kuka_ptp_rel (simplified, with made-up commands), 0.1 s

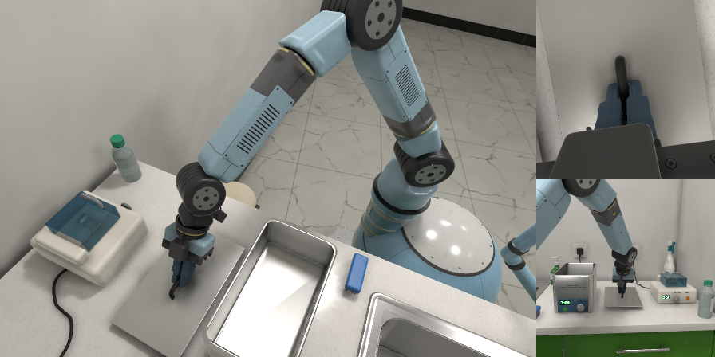R joints -25 34 32 101 3 27 -42, 600 591 957, 2 49 -87, 100 -3 0, 9. Camera 350 785 1632, 22 -61 -76, -91 -40 6

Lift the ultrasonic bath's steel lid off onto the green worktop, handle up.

PTP_REL {A1 0.25, A2 0.45, A3 0.28, A4 0.05, A5 -0.13, A6 -0.21, A7 -0.54}
GRIP(0.0)
